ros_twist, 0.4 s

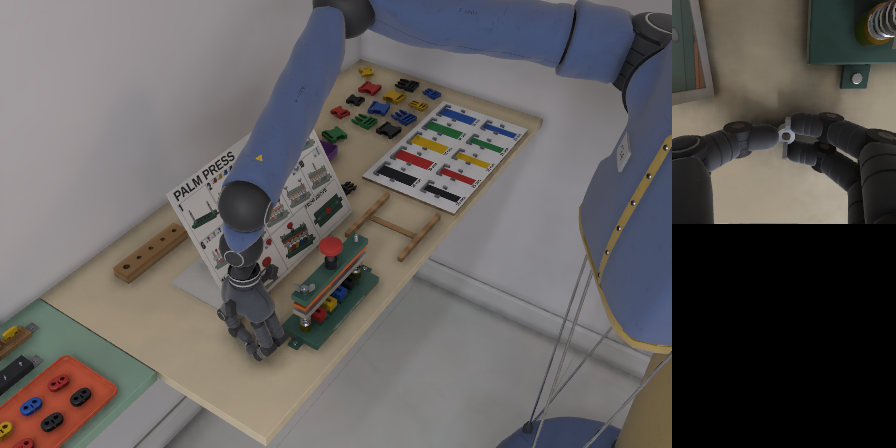R 803 40 9, 0 1 -100, -80 59 0, 7, tips 0 -16 158, 15 13 160, -15 13 160. Camera 604 997 1156, 3 -76 -65, -100 -3 0

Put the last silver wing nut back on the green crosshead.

twist: {linear: {x: -0.052, y: 0.034, z: 0.160}, angular: {x: 0.00, y: 0.00, z: 0.00}}
gripper: {position: 0.000}
thumb: {thumb_x: 0.000, thumb_y: 0.000, thumb_z: 0.000}
index: {index_x: 0.000, index_y: 0.000, index_z: 0.000}
middle: {middle_x: 0.000, middle_y: 0.000, middle_z: 0.000}
